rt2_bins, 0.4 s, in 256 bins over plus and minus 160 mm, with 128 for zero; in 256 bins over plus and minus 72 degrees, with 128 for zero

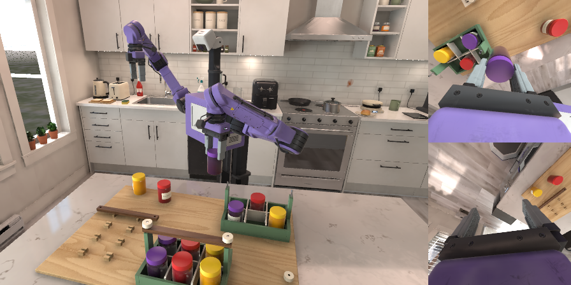R 386 -174 1402, 0 0 -100, 0 100 0, 94. L 338 391 1190, 1 0 -100, 10 -100 1, 55. Base. Camera 867 1063 1564, -57 -74 -36, -79 61 2

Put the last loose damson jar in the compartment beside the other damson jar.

0 128 128 128 128 128 128 0 100 154 126 128 128 118 134 128 128 128
